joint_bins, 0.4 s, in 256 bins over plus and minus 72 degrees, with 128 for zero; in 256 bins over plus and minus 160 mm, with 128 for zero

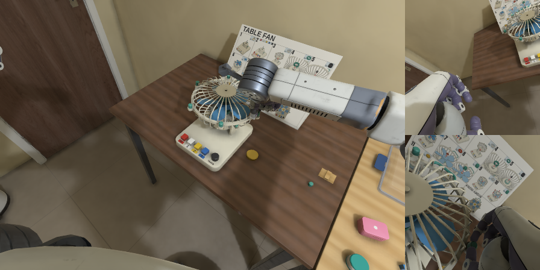R joints 85 14 -92 88 48 -91 98, 614 -15 177, 1 0 -100, 92 -40 1, 3, tips 17 34 106, 19 58 109, 7 44 65, -10 42 58, -22 41 53. L joints 101 114 -52 127 106 -94 17, 280 450 427, 0 0 -100, -100 0 0, 14, tips 17 -26 106, 17 -68 108, 6 -43 74, -10 -40 66, -21 -39 60. Torso joints 683. Base. Head 17 50. Camera 123 22 629, 61 18 -77, 29 -96 0

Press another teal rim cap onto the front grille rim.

127 128 127 128 127 129 128 0 128 132 127 129 126 126 128 128 127 128 128 128 128 128 127 128 128 128 128 128 128 128 39 128 128 128 128 128 128 128 128 128 128 128 128 128 128 128 128 128 128 128 128 128
